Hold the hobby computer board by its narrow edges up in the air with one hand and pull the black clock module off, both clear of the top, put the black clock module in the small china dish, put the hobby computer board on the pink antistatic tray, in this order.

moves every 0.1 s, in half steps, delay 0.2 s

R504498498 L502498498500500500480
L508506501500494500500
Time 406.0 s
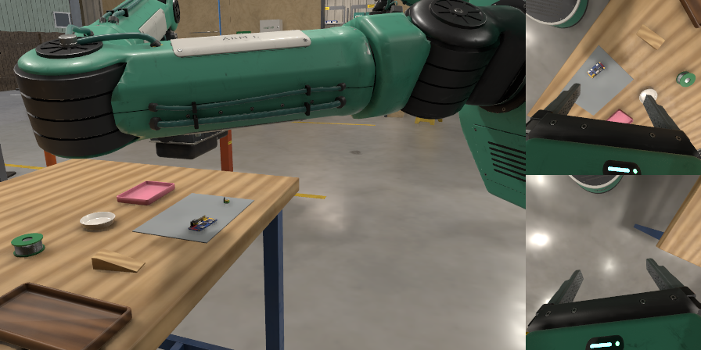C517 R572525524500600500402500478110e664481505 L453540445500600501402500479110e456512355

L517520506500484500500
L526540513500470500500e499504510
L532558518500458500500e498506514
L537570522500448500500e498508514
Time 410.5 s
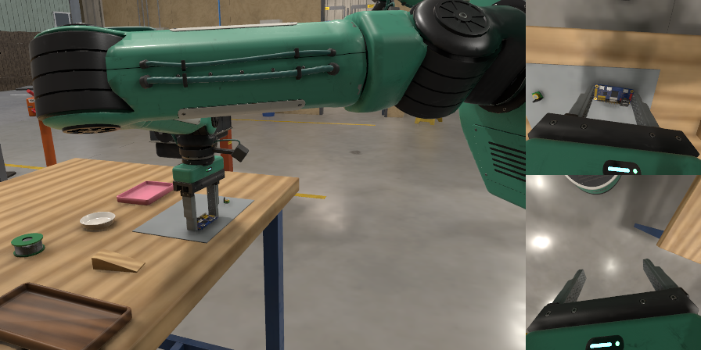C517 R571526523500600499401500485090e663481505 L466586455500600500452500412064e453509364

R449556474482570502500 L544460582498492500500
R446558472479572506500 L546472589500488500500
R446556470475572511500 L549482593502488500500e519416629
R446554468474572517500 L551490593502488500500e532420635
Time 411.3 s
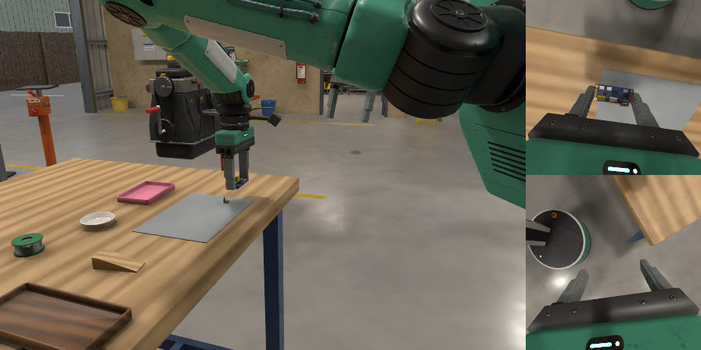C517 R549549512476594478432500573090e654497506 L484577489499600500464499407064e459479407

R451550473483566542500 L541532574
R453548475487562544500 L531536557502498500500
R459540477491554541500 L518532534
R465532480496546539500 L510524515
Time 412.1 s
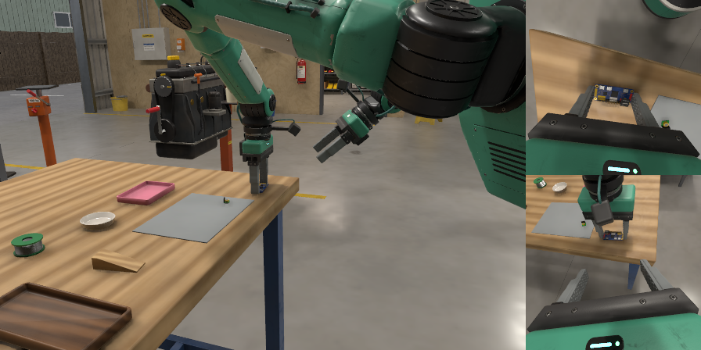C517 R530568504422562505506499600090e666518508 L495588510500600500470500405064e472479436

R483518494505526524500e496636450
R492508497504516516500
R498502498
hold
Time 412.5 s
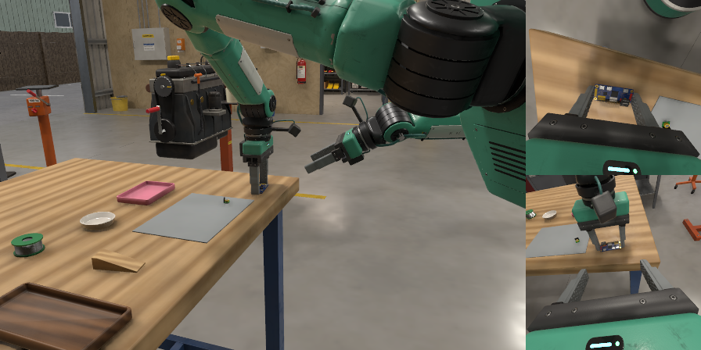C517 R526572501415548521524500597090e665546500 L495588510500600501470500404064e472480436

hold
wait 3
R504498498
hold
R504498500500502500500
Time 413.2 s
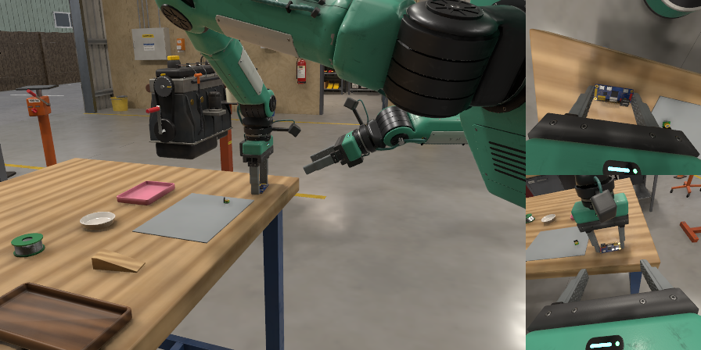C517 R525572501414546524527500596090e665550498 L495588510500600501470500404064e472480437

R502498500
hold
L502504498498500500510
L502502498498500500507
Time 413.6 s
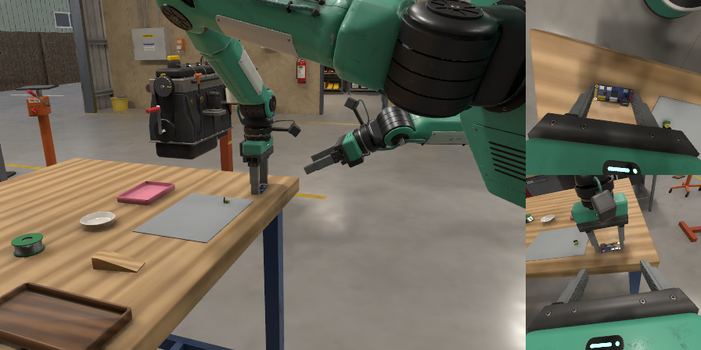C517 R526572501414546524527500596090e665550498 L495588510500600501470501404064e472480437

hold
L502500498
L502494498
L502478498
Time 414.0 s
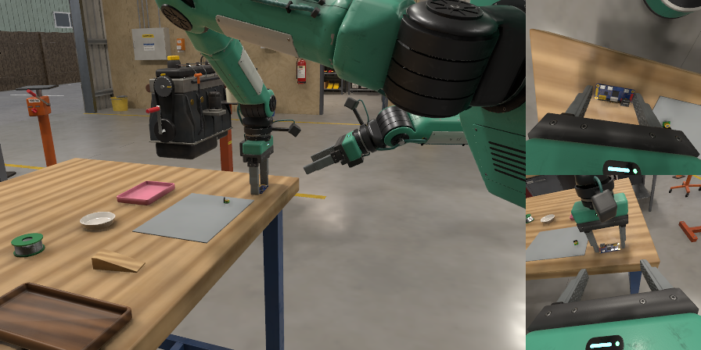C517 R526572501414546524527500596090e665550498 L495588510500600500470500404070e472480437

R500498500 L500458498500508500500
R490500501 L498440498500534500500
R478502503 L494432499500560500500
R464506506 L490428499500578500500
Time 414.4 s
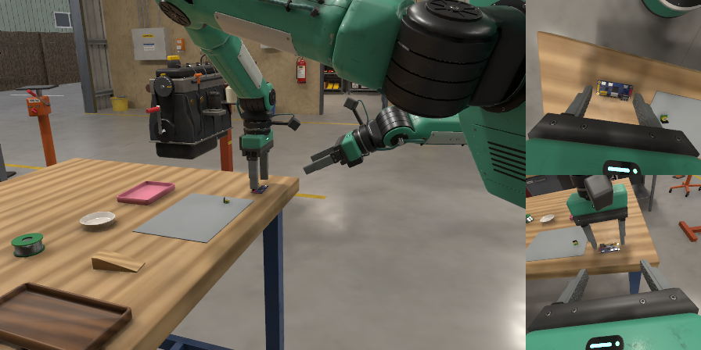C517 R525572502414546524527500596090e665550498 L495583510500600500466500406071e472478435

R455508511 L486428500500586498500
R445510514 L482428500500590498500
R441510515e439486493 L478432499500590500500
R443510515 L476432499502590500500e496486482
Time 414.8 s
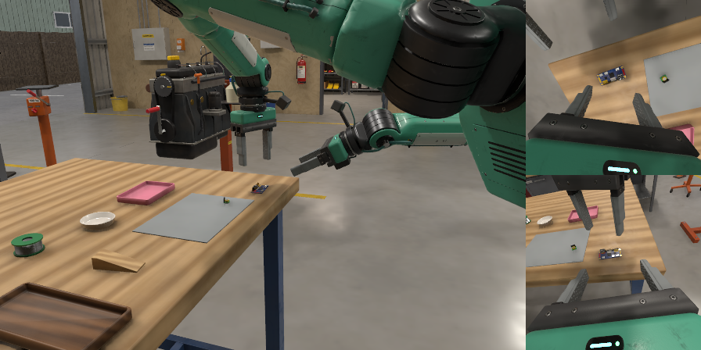C517 R518574503414546524527500596090e658550497 L493570510500600500426500433071e469474429

R449506512 L474438499500586500500e503478488
R459506509 L476444501500576500500
R469506508 L478456501500562500500
R477502507 L482468500500544500500
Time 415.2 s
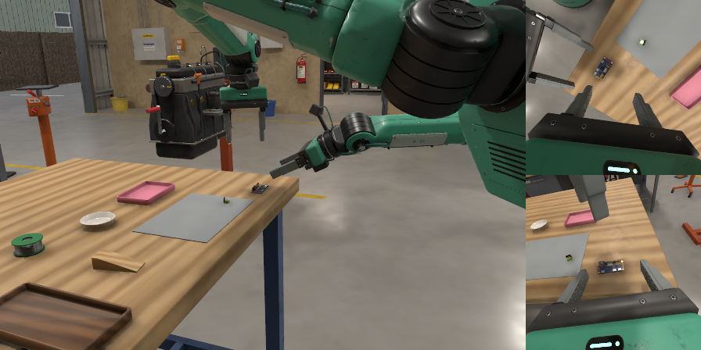C517 R505576507414546524527500596090e646548496 L486555510500600500400500497071e467471423

R484500502 L490478499500530500500
R494498501 L496488496
L502494498
hold
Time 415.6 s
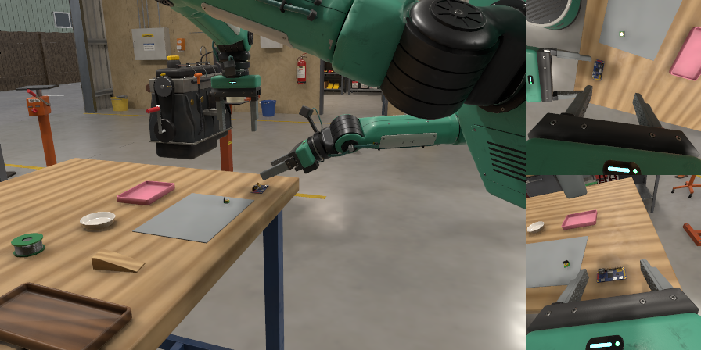C517 R500577508414546524527500596090e641547494 L483549510500600500403500525071e467471421

hold
hold
R494504497500500500487 L502498498
R485512496
R477522493
